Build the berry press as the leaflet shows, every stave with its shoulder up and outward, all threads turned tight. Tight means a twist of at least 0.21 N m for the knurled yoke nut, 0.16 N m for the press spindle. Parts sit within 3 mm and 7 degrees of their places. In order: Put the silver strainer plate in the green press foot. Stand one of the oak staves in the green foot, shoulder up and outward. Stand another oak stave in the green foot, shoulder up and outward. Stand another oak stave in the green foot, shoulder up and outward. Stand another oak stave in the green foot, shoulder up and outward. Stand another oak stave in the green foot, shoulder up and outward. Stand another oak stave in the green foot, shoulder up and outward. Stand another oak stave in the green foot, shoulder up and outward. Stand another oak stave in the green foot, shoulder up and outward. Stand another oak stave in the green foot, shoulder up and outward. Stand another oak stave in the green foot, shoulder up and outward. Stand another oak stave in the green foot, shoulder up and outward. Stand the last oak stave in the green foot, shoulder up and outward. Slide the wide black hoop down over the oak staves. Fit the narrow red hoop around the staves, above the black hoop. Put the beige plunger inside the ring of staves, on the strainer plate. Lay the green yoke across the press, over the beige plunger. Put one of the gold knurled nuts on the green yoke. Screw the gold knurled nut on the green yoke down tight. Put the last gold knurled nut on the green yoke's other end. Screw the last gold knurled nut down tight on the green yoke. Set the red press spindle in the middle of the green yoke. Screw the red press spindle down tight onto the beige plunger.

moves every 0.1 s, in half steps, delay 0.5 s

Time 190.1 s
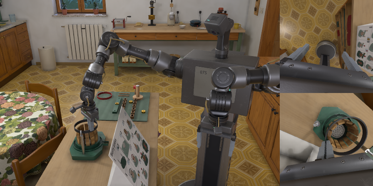C525 R433696555499600502438498578003e459589598 L571661461501600500412500547110e632584466

hold
R501508501
R500514503
R500518503
R500516500
R500510500
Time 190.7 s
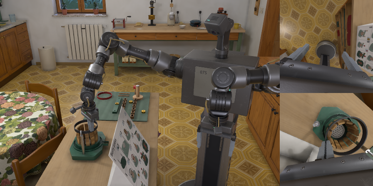C525 R433696555498600502438498578003e459589598 L571661461501600500412500547110e632584466

R500504500500500500513
hold
hold
hold
hold
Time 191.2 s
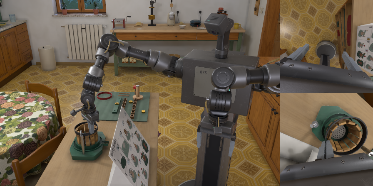C525 R433700555499600502438498578003e458591597 L571661461501600500412500547110e632584466

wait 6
R503498497 B500500499
R502498493 L499500501 B500500497
R502500490500498500500 L494500502500502500500 B500500492
R502500487 L487500503 B500500488
R502500485500498500500 L483500505500504500500 B500500484
R504500478500496500500 L483500507 B500500482
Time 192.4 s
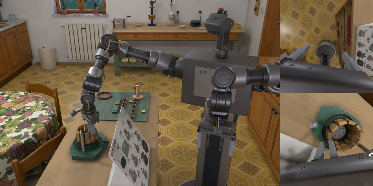C525 R433700555499600502438498578016e458591597 L571661461501600500412500547110e632584466

R508500469500494500500 L487500506500502500500 B500500480
R511498461500494500500 L493498504500502500500 B500500479
R510498457500492500500 L496500501 B500500479
R508500455500492500500 B500500480
R509500452500492500500 L500500500 B500500482
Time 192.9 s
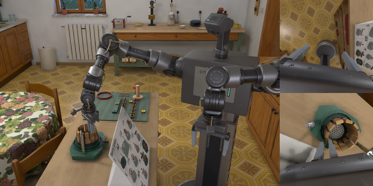C525 R432700558499600502439497579016e458591599 L565661463500600500414500551110e625584466

R510500457500494500500 L504500499 B500500484
R508498458499494501500 L507500496 B500500487
R508498464499494501500 L512500495500498500500 B500500491
R508500469500494500500 L516498494500496500500 B500500496
R506500473 L517498493500496500500
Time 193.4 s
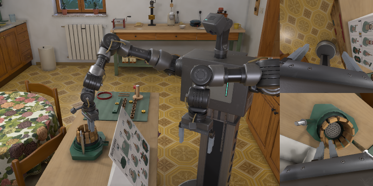C525 R432700561499600502440497580016e460591602 L552661469501600500420501560110e612584467

R506498479500498500500 L515500492500496500500
R504500486500498500500 L510502494
R502500493 L506500498
hold
hold
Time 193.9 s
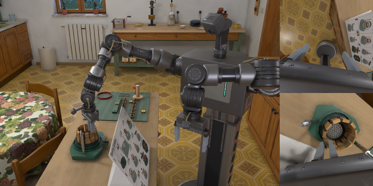C525 R432700558498600502439497579016e462592599 L550661470501600500421501561110e610584466

hold
R500498500
R500486500e499498508
R501472501500500500506e497494518
R502452511e502478530
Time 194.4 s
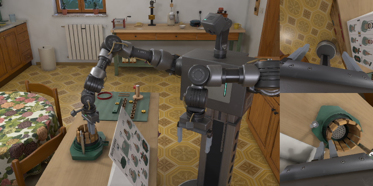C525 R433700555499600502438497578016e462592597 L552661469501600500420501560110e612585465

R500440527
R502446560
R503464588
R502480608
R499488613
R500492612
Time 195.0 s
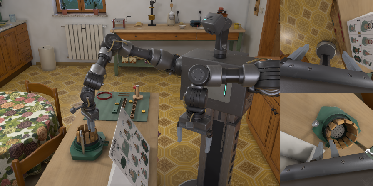C525 R433693556498600502438497578022e463588602 L552661468501600500420501560110e612585465

R503496612
R504502611500500500500
R503508609
R502516611
R500520612501500499500e524530588
